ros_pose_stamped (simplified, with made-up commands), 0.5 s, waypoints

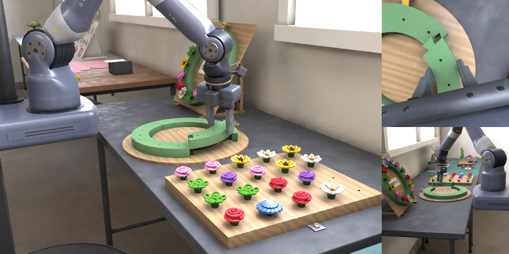R 444 -301 65, 11 11 -99, 50 -86 -4, 46. Base. Camera -91 -1260 396, 40 87 -29, 90 -43 -2
pose: {position: {x: 0.4438, y: -0.3015, z: 0.0651}, orientation: {x: -0.963, y: -0.259, z: -0.068, w: 0.039}}
gripper: {position: 0.0456}
base: {forward: 0.0000, left: 0.0000, turn_left: 0.000}

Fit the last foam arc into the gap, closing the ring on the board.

pose: {position: {x: 0.4442, y: -0.3018, z: 0.0611}, orientation: {x: -0.963, y: -0.261, z: -0.066, w: 0.010}}
gripper: {position: 0.0451}
